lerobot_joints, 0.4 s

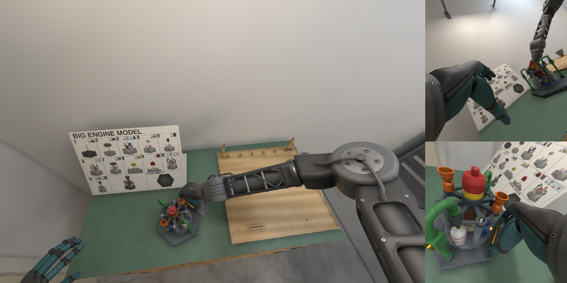R joints 91 20 -124 99 56 -21 61, 455 64 40, -18 16 -97, 67 74 0, 32, tips 16 13 124, 15 76 125, 6 45 63, -11 43 55. L joints 93 131 -137 126 12 40 38, 298 376 149, 64 -42 -64, -55 34 -76, 96, tips 15 12 123, 21 -106 124, 4 -106 125, -13 -107 122. Torso joints 503. Base. Camera 235 -9 722, 62 -8 -78, -12 -99 0
{"right_j1.pos": 90.6, "right_j2.pos": 20.2, "right_j3.pos": -124.2, "right_j4.pos": 99.3, "right_j5.pos": 56.2, "right_j6.pos": -20.5, "right_j7.pos": 61.1, "right_grip.pos": 34, "right_thumb_x.pos": 15.6, "right_thumb_y.pos": 13.0, "right_thumb_z.pos": 124.2, "right_index_x.pos": 15.0, "right_index_y.pos": 76.0, "right_index_z.pos": 125.4, "right_middle_x.pos": 6.2, "right_middle_y.pos": 44.7, "right_middle_z.pos": 62.6, "right_ring_x.pos": -10.8, "right_ring_y.pos": 43.4, "right_ring_z.pos": 55.3, "left_j1.pos": 92.7, "left_j2.pos": 131.4, "left_j3.pos": -137.3, "left_j4.pos": 125.7, "left_j5.pos": 11.8, "left_j6.pos": 40.4, "left_j7.pos": 37.6, "left_grip.pos": 100, "left_thumb_x.pos": 15.1, "left_thumb_y.pos": 12.0, "left_thumb_z.pos": 123.1, "left_index_x.pos": 21.1, "left_index_y.pos": -105.7, "left_index_z.pos": 124.2, "left_middle_x.pos": 4.0, "left_middle_y.pos": -106.2, "left_middle_z.pos": 125.3, "left_ring_x.pos": -12.5, "left_ring_y.pos": -106.9, "left_ring_z.pos": 121.5, "t1.pos": 503.4, "forward.pos": 0.0, "left.pos": 0.0, "turn_left.pos": 0.0}

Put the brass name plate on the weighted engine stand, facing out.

{"right_j1.pos": 91.6, "right_j2.pos": 20.2, "right_j3.pos": -124.7, "right_j4.pos": 99.9, "right_j5.pos": 56.6, "right_j6.pos": -20.3, "right_j7.pos": 61.5, "right_grip.pos": 52, "right_thumb_x.pos": 15.3, "right_thumb_y.pos": -0.3, "right_thumb_z.pos": 124.3, "right_index_x.pos": 14.9, "right_index_y.pos": 90.9, "right_index_z.pos": 125.5, "right_middle_x.pos": 6.2, "right_middle_y.pos": 43.7, "right_middle_z.pos": 67.1, "right_ring_x.pos": -10.8, "right_ring_y.pos": 42.4, "right_ring_z.pos": 59.3, "left_j1.pos": 93.2, "left_j2.pos": 131.2, "left_j3.pos": -138.0, "left_j4.pos": 125.2, "left_j5.pos": 11.8, "left_j6.pos": 40.5, "left_j7.pos": 37.3, "left_grip.pos": 100, "left_thumb_x.pos": 15.1, "left_thumb_y.pos": 12.0, "left_thumb_z.pos": 123.1, "left_index_x.pos": 21.1, "left_index_y.pos": -105.6, "left_index_z.pos": 124.2, "left_middle_x.pos": 4.0, "left_middle_y.pos": -106.2, "left_middle_z.pos": 125.3, "left_ring_x.pos": -12.5, "left_ring_y.pos": -106.9, "left_ring_z.pos": 121.5, "t1.pos": 506.9, "forward.pos": -0.2, "left.pos": 0.0, "turn_left.pos": 0.0}
